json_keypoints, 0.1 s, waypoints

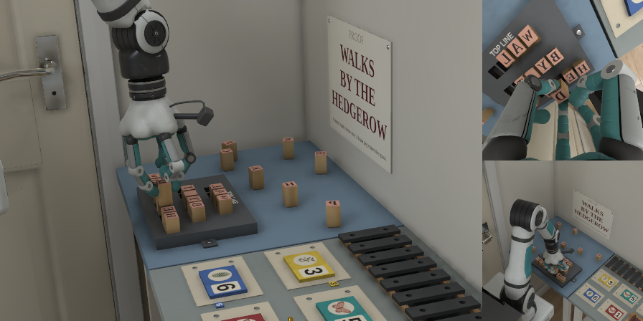R 415 75 78, 0 -8 -100, -99 15 -1, 16, tips 0 -23 147, 26 -9 108, 8 10 146, -6 11 147, -26 -8 108. Camera 107 -1126 559, 33 88 -34, 93 -37 -6
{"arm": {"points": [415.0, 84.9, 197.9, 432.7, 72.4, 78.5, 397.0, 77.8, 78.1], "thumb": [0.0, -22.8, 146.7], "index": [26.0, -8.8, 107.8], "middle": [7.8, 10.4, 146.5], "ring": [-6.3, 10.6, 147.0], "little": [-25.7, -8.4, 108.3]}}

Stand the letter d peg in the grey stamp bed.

{"arm": {"points": [415.9, 86.4, 191.2, 425.9, 73.6, 71.8, 404.4, 76.7, 71.7], "thumb": [0.0, -12.8, 141.8], "index": [26.1, -8.9, 108.0], "middle": [4.3, 3.4, 142.5], "ring": [-3.8, 5.2, 144.4], "little": [-26.2, -8.4, 108.8]}}
